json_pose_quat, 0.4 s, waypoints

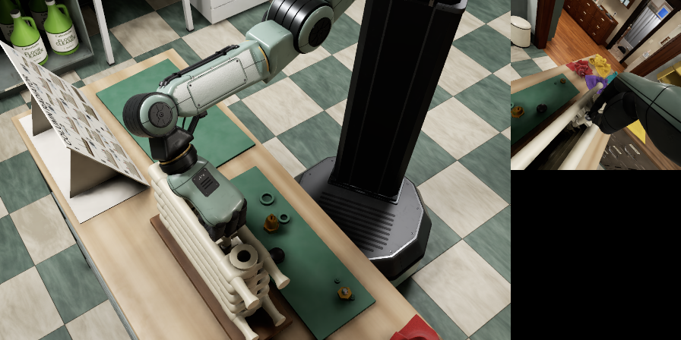R 758 -180 266, 1 0 -100, 29 96 0, 0, tips 17 53 144, 24 66 148, 8 52 76, -14 50 68. Base. Camera 1227 78 1126, -56 -23 -79, -38 93 0
{"arm": {"position": [0.758, -0.180, 0.266], "rotation": [0.004, 0.148, 0.989, 0.000], "gripper": 0.000, "thumb": [0.017, 0.053, 0.144], "index": [0.024, 0.066, 0.148], "middle": [0.008, 0.052, 0.076], "ring": [-0.014, 0.050, 0.068]}, "base": [0.000, 0.000, 0.000]}

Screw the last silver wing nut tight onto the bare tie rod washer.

{"arm": {"position": [0.756, -0.179, 0.262], "rotation": [0.002, 0.175, 0.985, -0.002], "gripper": 0.006, "thumb": [0.019, 0.039, 0.148], "index": [0.021, 0.074, 0.150], "middle": [0.008, 0.053, 0.075], "ring": [-0.014, 0.051, 0.069]}}
